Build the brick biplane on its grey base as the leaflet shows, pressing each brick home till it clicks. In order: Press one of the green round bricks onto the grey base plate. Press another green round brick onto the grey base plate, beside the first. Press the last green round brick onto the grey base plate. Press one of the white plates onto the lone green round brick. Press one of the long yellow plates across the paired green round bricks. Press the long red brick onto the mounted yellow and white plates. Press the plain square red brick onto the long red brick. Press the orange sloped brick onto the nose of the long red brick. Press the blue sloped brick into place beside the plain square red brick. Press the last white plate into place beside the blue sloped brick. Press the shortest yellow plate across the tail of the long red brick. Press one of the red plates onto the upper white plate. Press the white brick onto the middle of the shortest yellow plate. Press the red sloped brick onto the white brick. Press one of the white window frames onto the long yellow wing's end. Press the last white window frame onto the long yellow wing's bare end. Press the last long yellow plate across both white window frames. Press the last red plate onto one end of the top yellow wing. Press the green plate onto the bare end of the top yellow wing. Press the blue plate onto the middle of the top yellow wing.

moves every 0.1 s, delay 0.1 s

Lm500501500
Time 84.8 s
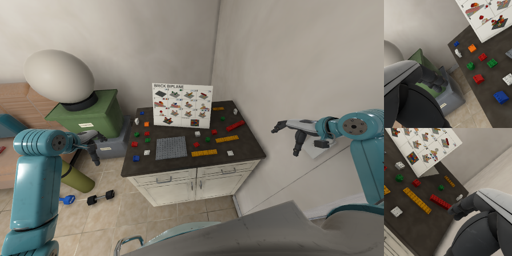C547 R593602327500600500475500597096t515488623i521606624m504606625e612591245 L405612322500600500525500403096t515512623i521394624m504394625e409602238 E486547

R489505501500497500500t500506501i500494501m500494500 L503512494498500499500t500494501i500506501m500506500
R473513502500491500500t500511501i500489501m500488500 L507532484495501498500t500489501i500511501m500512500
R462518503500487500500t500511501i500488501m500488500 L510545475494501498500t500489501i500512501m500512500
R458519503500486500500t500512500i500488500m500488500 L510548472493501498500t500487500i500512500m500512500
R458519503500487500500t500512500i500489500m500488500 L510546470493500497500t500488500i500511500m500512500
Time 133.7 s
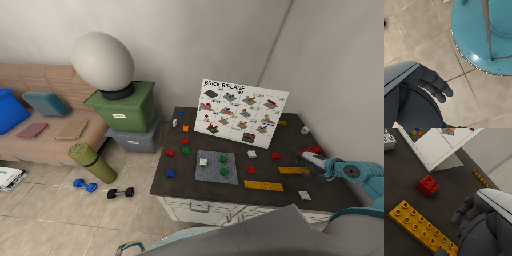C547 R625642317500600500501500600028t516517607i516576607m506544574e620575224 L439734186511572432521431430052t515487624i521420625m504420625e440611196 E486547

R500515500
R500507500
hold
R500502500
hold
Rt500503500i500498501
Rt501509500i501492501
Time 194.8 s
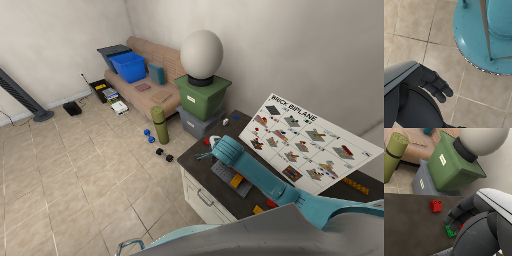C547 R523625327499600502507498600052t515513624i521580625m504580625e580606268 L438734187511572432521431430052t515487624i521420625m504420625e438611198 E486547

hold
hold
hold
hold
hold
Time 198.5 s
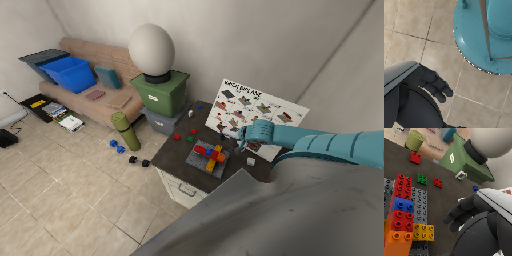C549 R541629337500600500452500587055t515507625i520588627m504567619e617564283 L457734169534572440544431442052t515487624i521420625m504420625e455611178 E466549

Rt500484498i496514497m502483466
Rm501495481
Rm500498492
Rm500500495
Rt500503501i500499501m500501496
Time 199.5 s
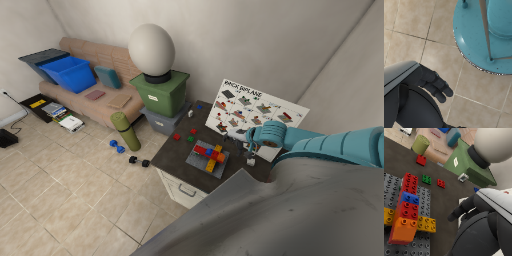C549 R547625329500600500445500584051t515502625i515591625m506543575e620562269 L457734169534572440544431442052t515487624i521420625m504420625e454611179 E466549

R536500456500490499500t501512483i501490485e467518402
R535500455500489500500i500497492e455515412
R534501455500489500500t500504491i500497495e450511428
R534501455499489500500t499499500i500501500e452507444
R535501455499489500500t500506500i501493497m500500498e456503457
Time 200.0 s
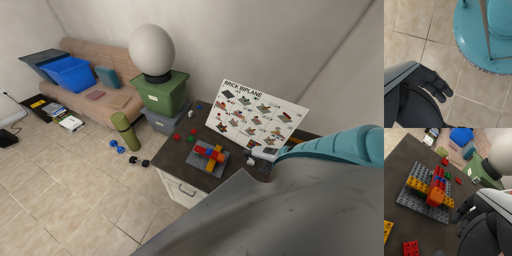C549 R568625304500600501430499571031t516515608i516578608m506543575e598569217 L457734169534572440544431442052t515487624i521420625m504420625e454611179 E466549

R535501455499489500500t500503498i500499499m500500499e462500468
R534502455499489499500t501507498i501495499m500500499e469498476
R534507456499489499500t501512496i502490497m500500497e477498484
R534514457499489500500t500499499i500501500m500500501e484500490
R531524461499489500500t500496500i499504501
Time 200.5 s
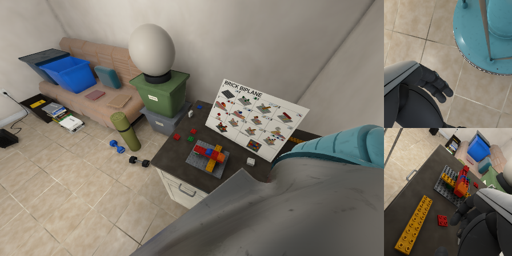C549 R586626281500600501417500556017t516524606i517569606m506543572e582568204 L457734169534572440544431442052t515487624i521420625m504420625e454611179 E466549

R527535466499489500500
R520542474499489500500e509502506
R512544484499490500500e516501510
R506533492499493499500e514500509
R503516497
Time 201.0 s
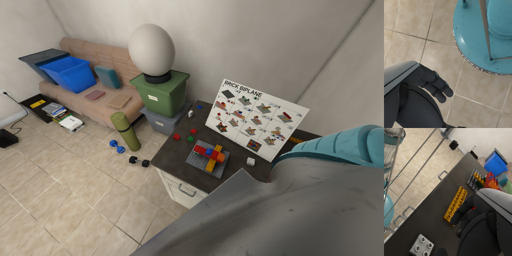C549 R596643267499600501409499542027t516518607i516576608m506543574e585569206 L457734169534572440544431442052t515487624i521420625m504420625e454611179 E466549

hold
hold
R499501500
R499511500500502500500e502500501
R498520500500503500500e504503504
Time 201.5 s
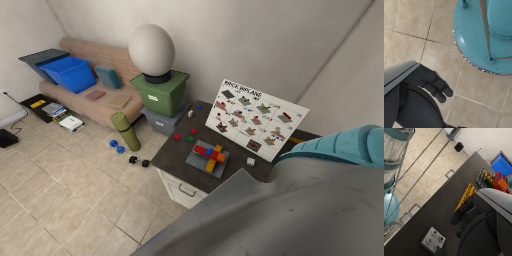C549 R597648266500600500408500540027t516518607i516576608m506543574e587569208 L457734169534572440544431442052t515487624i521420625m504420625e454611179 E466549

R499521499e505503505
R500516500e504504505
R500508500e503501503
R500503500500500499500
hold
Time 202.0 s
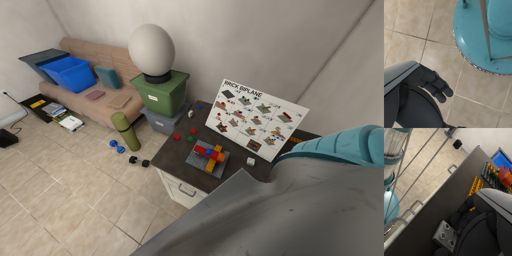C549 R596656266500600500409500542027t516518607i516576607m506543574e589570210 L457734169534572440544431442052t515487624i521420625m504420625e454611179 E466549

Rt499499500
Rt500503500i500498501
Rt501509500i501492501
Rt501512500i501489501
Ri501489501
Rt501504500i500498500
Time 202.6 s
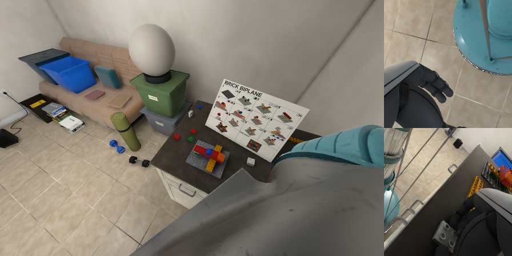C549 R596656266500600500409500542016t517526607i517569607m506543574e589570209 L457734169534572440544431442052t515487624i521420625m504420625e454611179 E466549

Rt500497499i501498499m500500499
Rt500501498i501494497m500500497
Rt500504497i502491496
R500499500m500500497
R500490500500498500500t501509497i502490497m500500497e499498498
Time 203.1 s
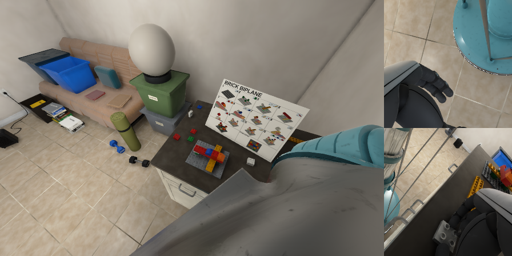C549 R596656266501600500409501542016t517525606i518567607m506543572e589570209 L457734169534572440544431442052t515487624i521420625m504420625e454611179 E466549

R499479501500495500500i501489497m500500497e497497496
R493467506500489500500m500500497e497497496
R486460512500485500500m500500497e500498499
R477462520499482500500e509499506
R469469526499481501500m500500497e511508512
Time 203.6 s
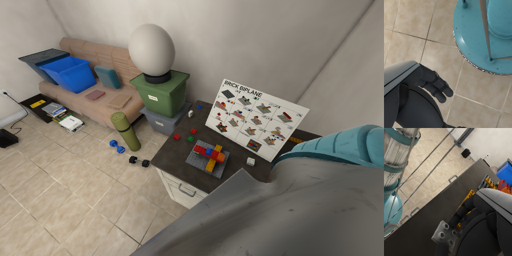C549 R592641270501600500403501526016t518525607i517567608m506544567e589568209 L457734169534572440544431442052t515487624i521420625m504420625e454611179 E466549

R463479531500481501500e512519522
R461488534500481501500m501500497e516524530
R459495536500480500500e521524539
R459499536500480500500e521525547
R459500536500481501500m500501499
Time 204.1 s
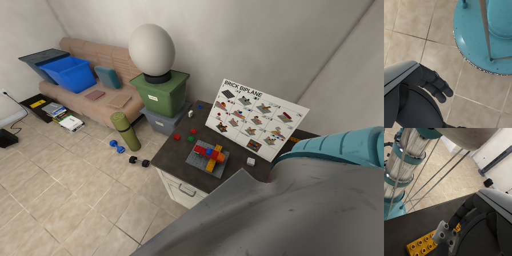C549 R572633287501600500401501490016t518525607i517567608m507544564e598580226 L457734169534572440544431442052t515487624i521420625m504420625e454611179 E466549

R458500535500481501500
R458500535500481500500e514518566
R458500535500481501500
R459501536500481501500
R459500536500481501500
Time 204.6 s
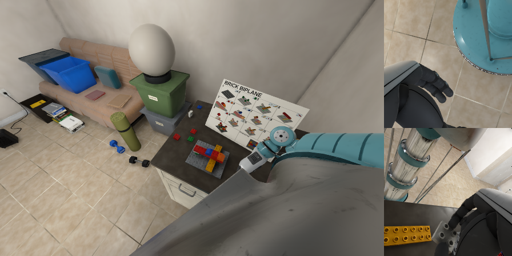C549 R550634305500600500410500456016t518525607i517567608m507544563e602590262 L457734169534572440544431442052t515487624i521420625m504420625e454611179 E466549

R459500535500481501500
R458499535501481501500
R458499535501481501500
R458499536500481500500e466496563
R458501536500481501500e462490561
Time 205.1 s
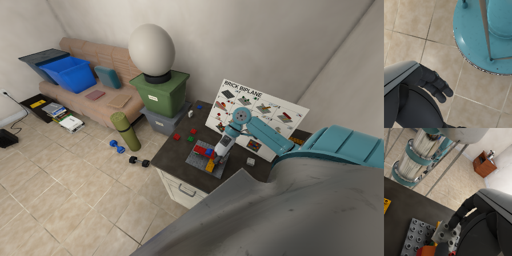C549 R528634324500600499431500427016t518525607i517567608m507544563e588592298 L457734169534572440544431442052t515487624i521420625m504420625e454611179 E466549

R461503534501482501500e458491550
R470512525501484501500e460498531
R480520515501488500500
R491516507501494500500
R497506502500498501500
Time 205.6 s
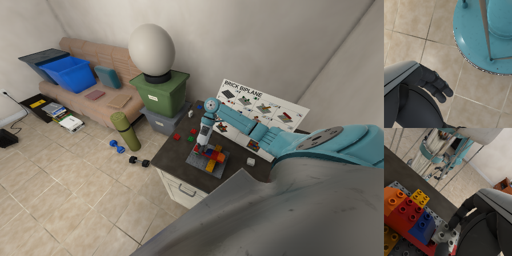C549 R513640337501600500454500411016t518525607i517567608m507544563e571591313 L457734169534572440544431442052t515487624i521420625m504420625e454611179 E466549

R500500500
hold
R500500500
R501502499501498500500
R502503497500497500500
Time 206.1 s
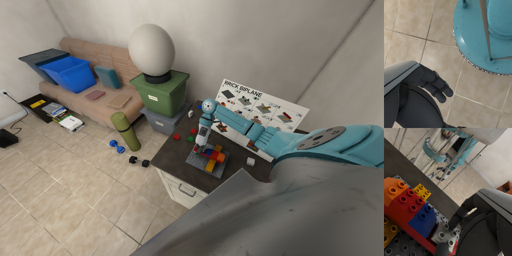C549 R513640337500600499454499411016t518525607i517567608m507544563e571591313 L457734169534572440544431442052t515487624i521420625m504420625e454611179 E466549

R502503497500498500500
R501503499
R500504500
R500505500
R500504500
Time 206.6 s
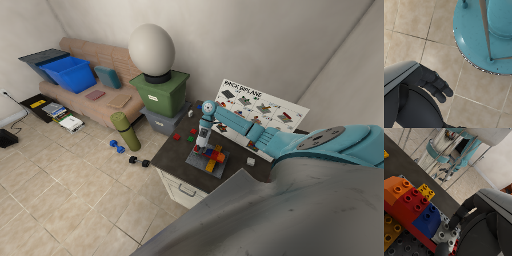C549 R513642337500600500457500410016t518525607i517567608m507544563e571591313 L457734169534572440544431442052t515487624i521420625m504420625e454611179 E466549

Rt499508497i502489495
hold
hold
R500500500
R499499499501499500500
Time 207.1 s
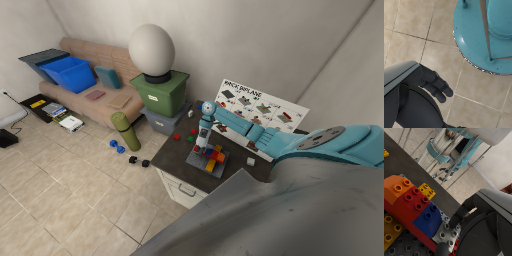C549 R513642337500600500457500410016t518525607i517567608m507544563e571591313 L457734169534572440544431442052t515487624i521420625m504420625e454611179 E466549

R499501499
R500504500500500500500
hold
R500504500
hold
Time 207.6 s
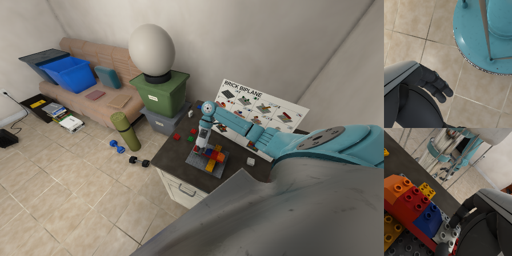C549 R513642337500600501457501410016t518525607i517567608m507544563e571591313 L457734169534572440544431442052t515487624i521420625m504420625e454611179 E466549

hold
R500501500t499504498i501494498
R500499500t500501500i500499500
Rt500499500i500501500
R500499500501500500500t500498500i500502500
R500494500t500497500i500503500
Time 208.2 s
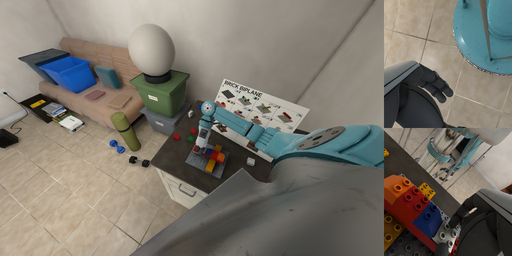C549 R513642336500600501457501410018t518524607i517568608m507544563e571591313 L457734169534572440544431442052t515487624i521420625m504420625e454611179 E466549

R500490499t500496500i500503500e505494505
R497492494505500498500t498494500i499507500m500499504e509492505
R495499488509500495500t499495500m500499506e509496500
R493502484511500495500
R494503484511500495500m500500506
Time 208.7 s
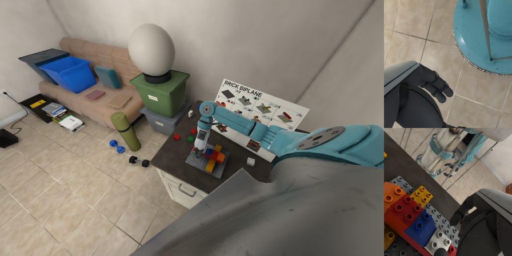C549 R511640333505599512458513410027t516517607i516575608m507543568e575589313 L457734169534572440544431442052t515487624i521420625m504420625e454611178 E466549

R496505490507500497500m499500506
R499507497
R500508500500500500500
R500508501m500500501
R500509501t499501500
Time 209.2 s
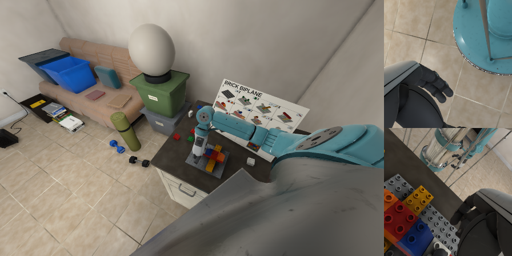C549 R510642331508598519458521412028t517517607i516576608m506543574e575591312 L457734169534572440544431442052t515487624i521420625m504420625e454611178 E466549

R501509501
R501511501t499500500
R501513500
R501514500t498499500
hold
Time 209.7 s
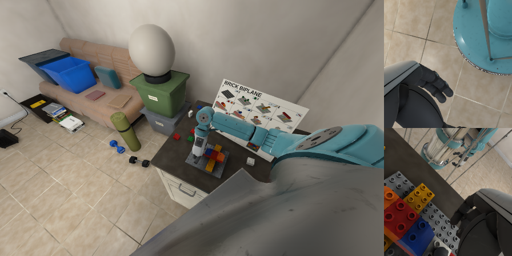C548 R510643332508597521458522412026t517519606i516576608m506543574e575591312 L456734169534573440544431442052t515487624i521420625m504420625e454611179 E466549

Rt498498501
Rt498498501
R501512500
R500506500499500500500t498498501
R500498501500500500500t498498501
R500491502t498498501
R501485500499501500500
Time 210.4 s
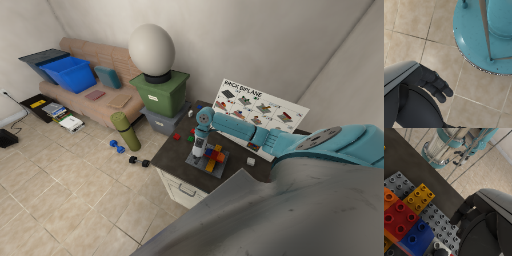C549 R511642331508597522458524412028t515517607i516576608m506543574e576590311 L457734169534572440544431442052t515487624i521420625m504420625e455611178 E466549

R509482494499507500500t501500500
R518482488499513501500t502501500
R527489484499517501500
R531496481498519501500
R532500481498519501500e542483476
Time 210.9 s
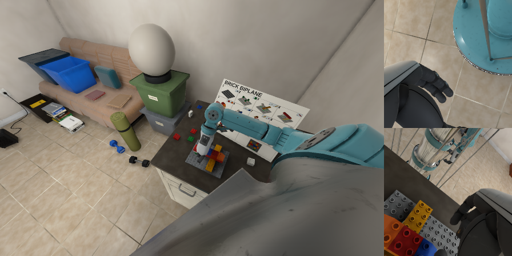C549 R517635327511597519444522420028t516517607i516576608m506543574e586586309 L457734169534572440544431442052t515487624i521420625m504420625e455611178 E466549

R532500482499519501500e540479474
R533500483499519501500e539475472
R533500483499518501500
R534501483498518501500
R534501484498519501500
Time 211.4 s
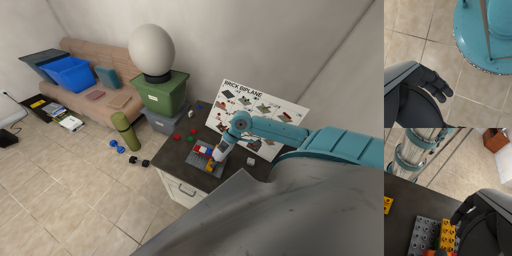C549 R536634316514598512418519446028t516517607i516576608m506543574e610572291 L457734169534572440544431442052t515487624i521420625m504420625e454611178 E466549

R535501486499519500500
R536501488500519500500e513498442
R537500489500519500500e504506436
R538500490499519501500e494513434
R538501491499518501500e486515439
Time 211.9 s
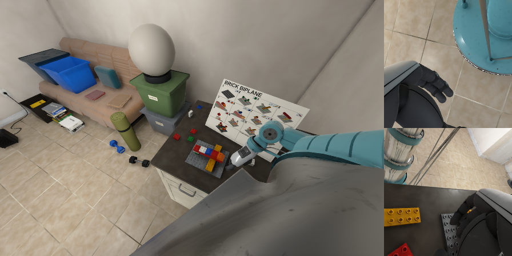C549 R555634309515599505404516478028t516517607i516576608m506543574e615572260 L457734169534572440544431442052t515487624i521420625m504420625e454611178 E466549

R537501493500518500500e481516446
R537500495500519500500e477516454
R538500496500519501500e475517463
R538500498500519501500e474518472
R537501500500519501500e476518482
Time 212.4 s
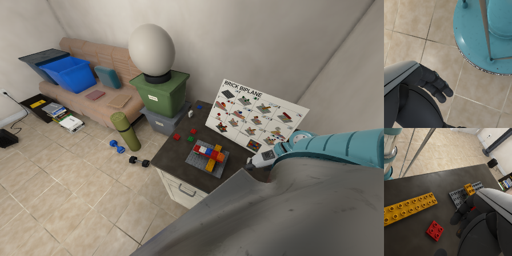C549 R573634306514599500401514508028t516517607i516576608m506543574e606579239 L457734169534572440544431442052t515487624i521420625m504420625e454611179 E466549

R537501501500519501500e484511489
R537501503500518501500e493504494
R538500505500518500500
R537500507500519500500
R537500509501519501500
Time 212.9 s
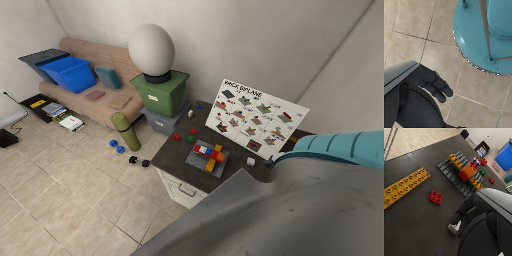C549 R595634307511599496411511544028t516517607i516576608m506543574e599584233 L457734169534572440544431442052t515487624i521420625m504420625e454611178 E466549

R536500511501519501500
R536500513501519500500
R535500514501519500500
R534500516501519501500
R534500518501518501500
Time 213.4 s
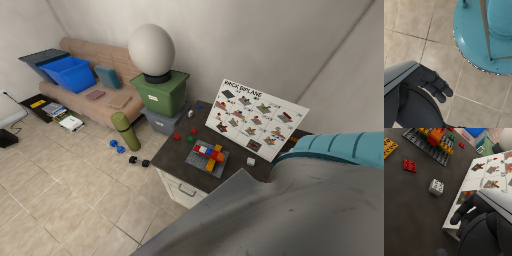C549 R612634313507600494429509570028t516517607i516576608m506543574e601584237 L457734169534572440544431442052t515487624i521420625m504420625e454611178 E466549

R533500519501518500500
R532500520501519500500
R532500521501519500500
R531499522502519500500
R530500523502519500500
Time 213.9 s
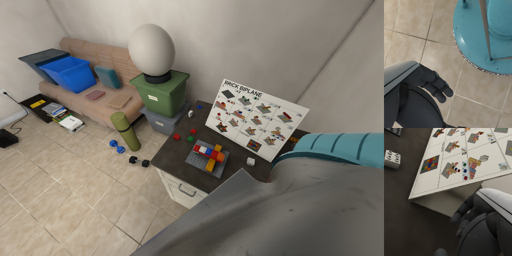C549 R631634324503600494460506591028t516517607i516576608m506543574e605585248 L457734169534572440544431442052t515487624i521420625m504420625e454611178 E466549

R529500524501519500500
R528499525501519499500
R527499526502519499500
R526500526502519499500
R526501527501519500500
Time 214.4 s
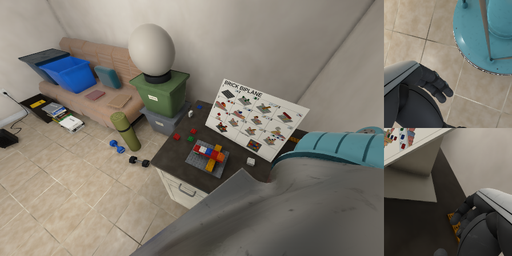C549 R646634338500600496494504600028t516517607i516576608m506543574e608584260 L457734169534572440544431442052t515487624i521420625m504420625e454611178 E466549

R525503527501518500500
R524506527502518499500
R522512527502519499500
R520518525501519499500
R515525519501518499500
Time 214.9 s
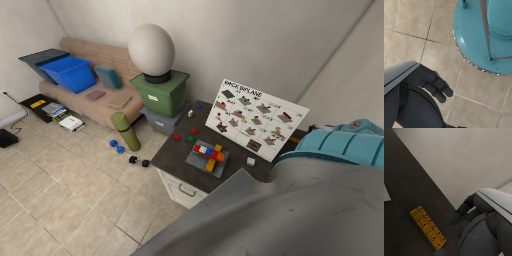C549 R659638352499600499528502596028t516517607i516576608m506543574e608582277 L457734169534572440544431442052t515487624i521420625m504420625e454611178 E466549

R509529513501516498500
R504520506501510498500
R501508502
hold
hold
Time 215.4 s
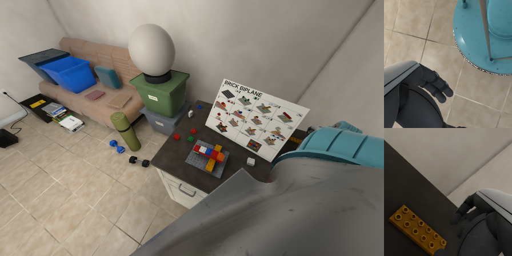C549 R662647357501600500545500589028t516517607i516576608m506543574e606583283 L457734169534572440544431442052t515487624i521420625m504420625e454611178 E466549

R500512501500500501500
R500523501
R500522500
R500515500
R500507500
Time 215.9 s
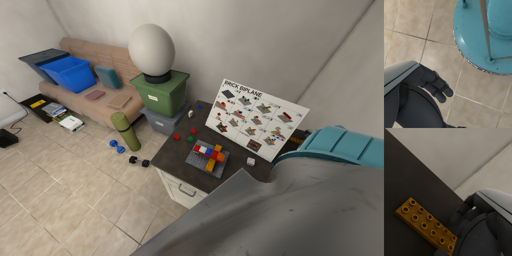C549 R662654357499600500545500589028t516517607i516576608m506543574e604583287 L457734169534572440544431442052t515487624i521420625m504420625e454611178 E466549

hold
R500502499i500501500
Rt500500499
hold
Rt500503499i500498500
Rt501509500i501492501
Rt501511500i501489500
Rt501510500i501489500
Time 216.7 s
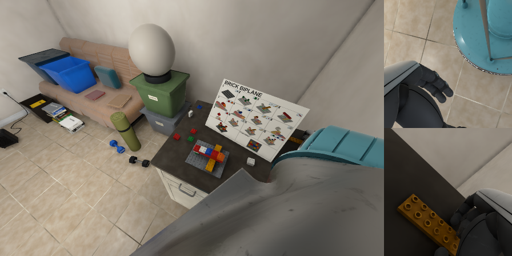C549 R662656357500600500545500589021t517522606i517572607m506543574e604583289 L457734169534572440544431442052t515487624i521420625m504420625e454611178 E466549

Ri501495500
Rt499497499i500498499
Rt500500498i501494497m500500497
Rt500504497i502491496
R499499500i501493497m500500497
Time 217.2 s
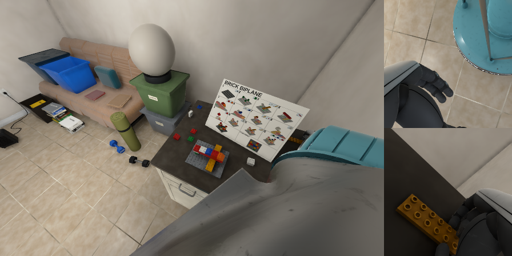C549 R662656357500600500545500589017t516524606i517567607m506543573e604583289 L457734169534572440544431442052t515487624i521420625m504420625e454611178 E466549

R499491499500499500500t501509497i502490497m500500497
R499481498500497500500t500509497i501489497m500500497
R494470491500494500500m500500497
R488464483500491500500m500500497
R480466472500488500500
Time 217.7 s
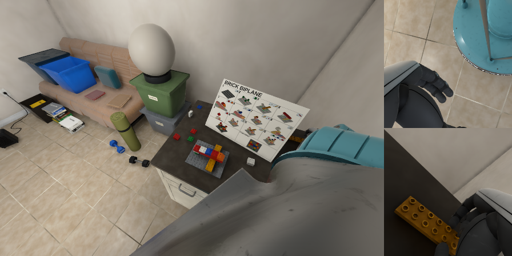C549 R661648355500600500541500591016t517525607i517567608m506543568e606584281 L457734169534572440544431442052t515487624i521420625m504420625e454611178 E466549

R474471465500488500500i502489495m500500497
R470478461500488501500e493508449
R467483461500488501500m500500497
R465490461500487501500
R463495461500487501500
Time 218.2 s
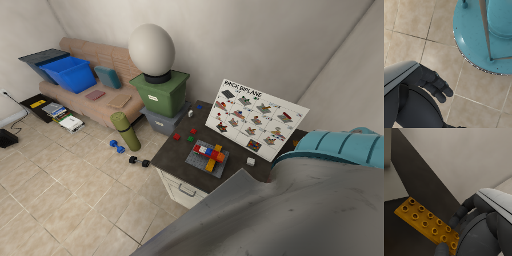C549 R646634336501600500519500598015t517525607i517567608m506543564e603588250 L457734169534572440544431442052t515487624i521420625m504420625e454611179 E466549

R462498462500487501500m500502499
R460500463500488501500
R457501466500488501500
R455501468500487501500
R454501471500487501500
